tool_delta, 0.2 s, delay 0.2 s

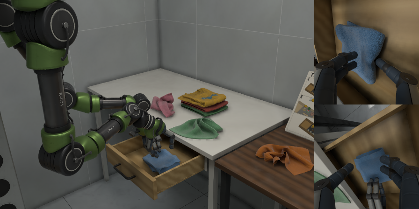R -8 685 1147, 26 96 14, -92 29 -26, 54, tips 0 -36 145, 12 35 146, -12 36 146. L -53 767 1273, 37 80 -48, -48 60 64, 38, tips 0 28 146, 12 -27 147, -12 -27 147. Base. Camera 1479, -2 38 92, 100 5 0

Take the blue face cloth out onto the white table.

R494498501493504526492t500504500i500497500m500497500 L502512464498500502502t500500500i500499500m500499500 B500500500
